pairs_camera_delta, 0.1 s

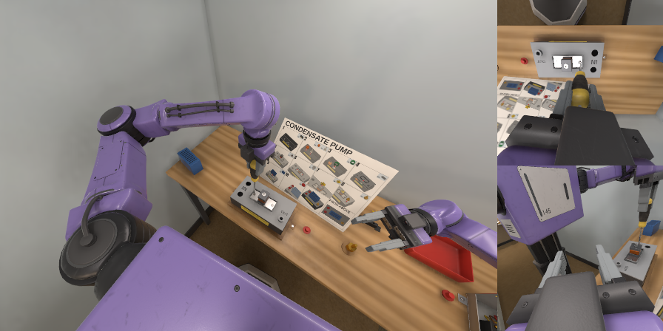R 290 169 412, -98 17 -6, -17 -79 59, 56. L 21 6 529, 0 60 80, -71 -56 43, 28. Base. Camera 691, 0 -60 -80

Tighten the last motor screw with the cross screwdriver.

R: position x=+0 y=+0 z=+0 rotation rx=+0.0 ry=+0.1 rz=+0.0 | L: position x=+0 y=+0 z=+0 rotation rx=+0.1 ry=-18.1 rz=-24.0 grip=-28 | base forward=+0 left=+0 turn_left=+0.0
